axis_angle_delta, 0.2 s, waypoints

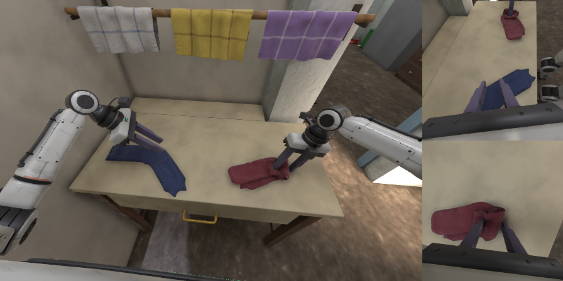R 507 -244 802, -1 18 -98, 3 -98 -18, 53. L 509 240 880, 19 -53 -83, -94 -33 0, 38. Base. Head 6 49. Camera 147 8 1340, 66 7 -75, 10 -100 0

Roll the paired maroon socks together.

right position: 0.0 0.1 -0.2; gripper: 4.0
left position: 0.1 0.0 0.0
base: 0.0 0.0 0.0
